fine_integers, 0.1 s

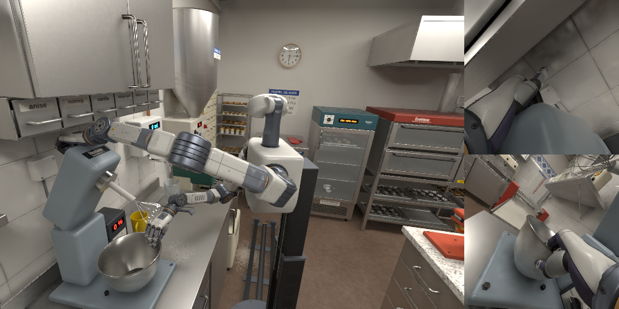R 535 82 145, 27 41 -87, 38 79 49, 0, tips 15 37 123, 21 51 125, 5 49 125, -13 47 121, -28 50 109. L 805 76 552, 48 -16 -86, -83 24 -51, 0, tips 65 -95 79, 22 -39 58, 5 -41 52, -13 -42 48, -28 -41 65. Base. Camera 306 889 845, -10 -94 -32, -99 9 5
53518,8241,14536,6618,28049,7111,0,1517,3745,12305,2085,5119,12456,528,4854,12471,-1265,4706,12144,-2755,5000,10881,80540,7561,55242,-16542,22248,-6214,0,6517,-9522,7895,2232,-3924,5770,471,-4081,5244,-1254,-4202,4818,-2825,-4086,6514,0,0,0

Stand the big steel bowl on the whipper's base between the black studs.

53772,8115,13543,6622,27993,7227,0,1448,6485,11016,1927,3615,11757,481,4073,12028,-1137,4342,11952,-2732,4936,10909,81057,7392,55029,-16638,22295,-5795,0,6434,-9538,7937,2255,-4222,5791,473,-4242,5272,-1297,-4310,4711,-2830,-4118,6428,1,-6,-4
